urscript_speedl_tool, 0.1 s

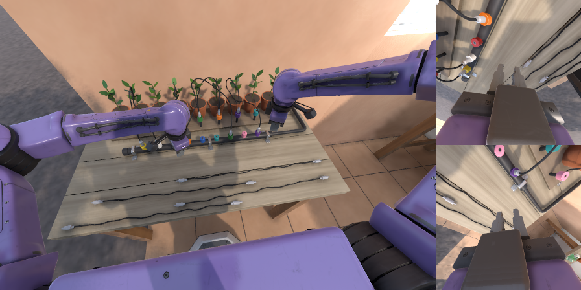R 226 460 418, 15 97 18, 38 -23 90, 22. L -155 515 336, -16 98 10, 54 17 -83, 22. Base. Camera 658, 0 82 57, 100 0 0

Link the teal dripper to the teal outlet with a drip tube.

speedl(in_tool([-0.148, -0.034, 0.099, -0.01, -0.49, -0.47]), a=5) # right
rq_move(195) # right
speedl(in_tool([0.026, 0.081, 0.011, 0.04, -0.59, 0.38]), a=5) # left
rq_move(195) # left
set_base([0.000, 0.000, 0.00])
